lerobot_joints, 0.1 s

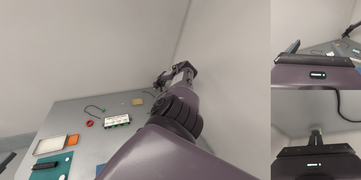R joints 25 87 -82 51 -15 14 128, 282 -830 36, 28 -36 -89, 78 62 0, 4. L joints 12 72 -13 131 -21 18 -116, 463 82 424, 41 -91 -7, -90 -39 -18, 110. Torso joints 812. Base. Camera 96 -73 708, 37 -62 -69, -86 -52 0
{"right_j1.pos": 25.2, "right_j2.pos": 87.4, "right_j3.pos": -81.9, "right_j4.pos": 50.8, "right_j5.pos": -14.7, "right_j6.pos": 14.1, "right_j7.pos": 128.4, "right_grip.pos": 4, "left_j1.pos": 11.6, "left_j2.pos": 71.5, "left_j3.pos": -12.6, "left_j4.pos": 131.2, "left_j5.pos": -20.6, "left_j6.pos": 17.5, "left_j7.pos": -116.2, "left_grip.pos": 100, "t1.pos": 812.3, "forward.pos": 0.0, "left.pos": 0.0, "turn_left.pos": 0.0}

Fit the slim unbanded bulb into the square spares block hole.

{"right_j1.pos": 25.1, "right_j2.pos": 87.1, "right_j3.pos": -81.9, "right_j4.pos": 50.3, "right_j5.pos": -14.6, "right_j6.pos": 14.3, "right_j7.pos": 128.4, "right_grip.pos": 6, "left_j1.pos": 11.7, "left_j2.pos": 71.4, "left_j3.pos": -12.7, "left_j4.pos": 131.2, "left_j5.pos": -20.7, "left_j6.pos": 17.5, "left_j7.pos": -116.2, "left_grip.pos": 100, "t1.pos": 812.3, "forward.pos": 0.0, "left.pos": 0.0, "turn_left.pos": 0.0}
